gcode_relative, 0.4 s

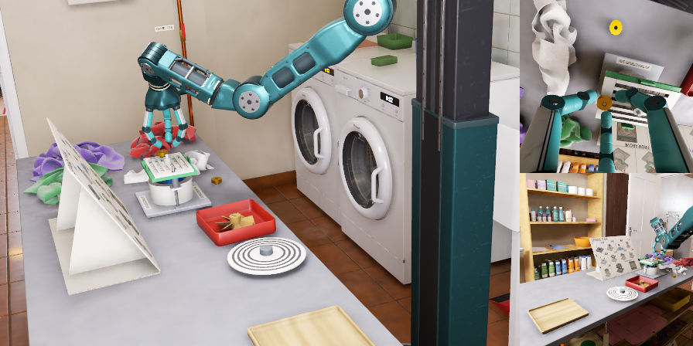R 538 -306 968, 0 0 -100, 17 99 0, 33, tips 0 -26 151, 21 12 152, -22 12 151. Base. Camera 624 1483 1514, -17 -92 -35, -98 20 -7

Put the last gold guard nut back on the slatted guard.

G91 G1 X-65.4 Y-11.0 Z-16.4 A0.2 B0.2 C13.7 S38.7
M100 (thumb) 0.0 -1.1 0.7
M100 (index) 1.0 0.6 1.1
M100 (middle) -0.9 0.5 1.0
